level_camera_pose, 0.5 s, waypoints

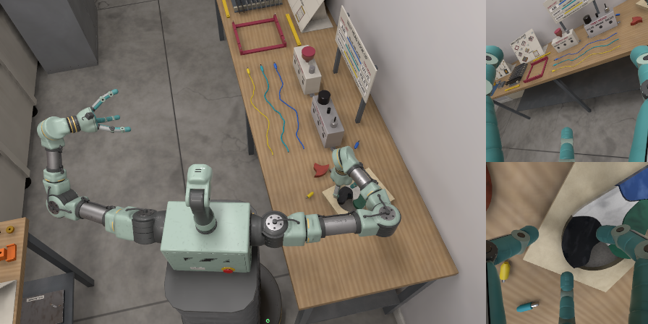R 342 1508 790, 12 99 1, 50 -5 -87, 73, tips 0 -44 147, 39 23 146, -38 22 147. L -519 1139 927, 85 25 47, 47 7 -88, 142, tips 0 82 147, 71 -41 147, -71 -41 147. Base. Camera 1575, -4 85 52, 100 5 0
R585877447512599501550495413073t500500500i500500500m500500500 L370785482585525547547507412142t500500500i500500500m500500500 B500500500

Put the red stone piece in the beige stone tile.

R570879474501600500486500401069t500501500i497499500m501499500
